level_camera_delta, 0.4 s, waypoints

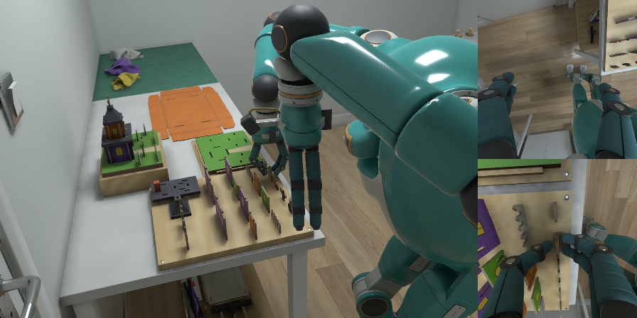R 42 600 1029, 0 100 -1, 97 0 25, 13, tips 0 -16 145, 12 15 146, -12 15 146. L 68 359 548, 0 100 0, 1 0 100, 126, tips 0 75 145, 12 -74 147, -12 -74 147. Base. Camera 631, -4 48 88, 100 7 0

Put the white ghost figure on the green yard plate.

R499500500500500500491t500504500i500495500m500495500 L500499499500500500500 B500500500
